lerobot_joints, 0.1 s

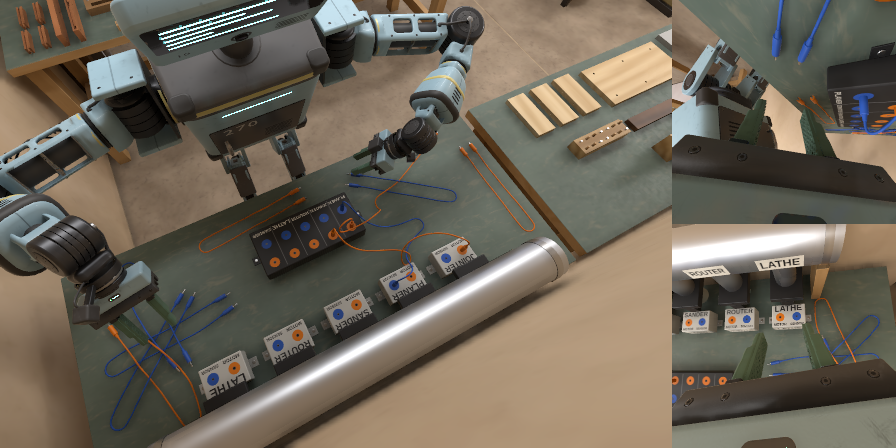R joints 124 74 -79 118 -100 74 -144, 528 -355 290, 61 10 -78, 16 -99 0, 46. L joints 111 78 -104 131 123 -64 93, 275 218 102, -37 -60 -71, 82 -57 6, 45. Torso joints 425. Base. Camera 725 -94 935, -34 19 -92, 45 89 2
{"right_j1.pos": 123.9, "right_j2.pos": 74.5, "right_j3.pos": -79.2, "right_j4.pos": 117.9, "right_j5.pos": -100.5, "right_j6.pos": 74.5, "right_j7.pos": -144.3, "right_grip.pos": 42, "left_j1.pos": 110.6, "left_j2.pos": 77.8, "left_j3.pos": -103.8, "left_j4.pos": 131.4, "left_j5.pos": 123.1, "left_j6.pos": -64.2, "left_j7.pos": 93.0, "left_grip.pos": 41, "t1.pos": 424.6, "forward.pos": 0.0, "left.pos": 0.0, "turn_left.pos": 0.0}

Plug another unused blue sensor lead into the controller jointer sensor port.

{"right_j1.pos": 123.9, "right_j2.pos": 74.5, "right_j3.pos": -79.2, "right_j4.pos": 117.9, "right_j5.pos": -100.5, "right_j6.pos": 74.5, "right_j7.pos": -144.3, "right_grip.pos": 42, "left_j1.pos": 105.6, "left_j2.pos": 78.8, "left_j3.pos": -105.8, "left_j4.pos": 127.0, "left_j5.pos": 127.6, "left_j6.pos": -65.2, "left_j7.pos": 85.4, "left_grip.pos": 41, "t1.pos": 424.6, "forward.pos": 0.0, "left.pos": 0.0, "turn_left.pos": 0.0}
